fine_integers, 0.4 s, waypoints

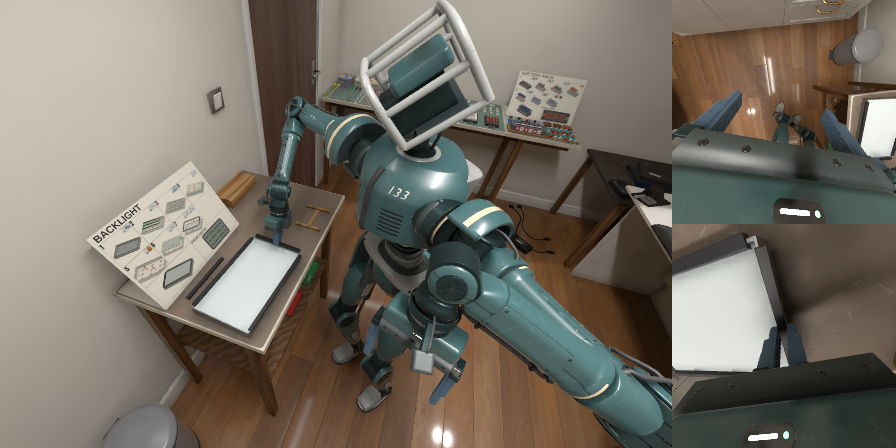R 279 -323 48, 17 13 -98, -77 -60 -21, 11. L 303 330 386, 22 10 -97, 38 -92 -1, 110. Base. Camera 512 431 884, -39 -61 -69, -87 49 5
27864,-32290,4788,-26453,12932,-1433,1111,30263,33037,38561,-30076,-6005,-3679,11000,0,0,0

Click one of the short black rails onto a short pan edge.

28255,-31951,4641,-26449,12939,-1466,9,30238,33043,38566,-30074,-6003,-3683,11000,-3,-4,-1
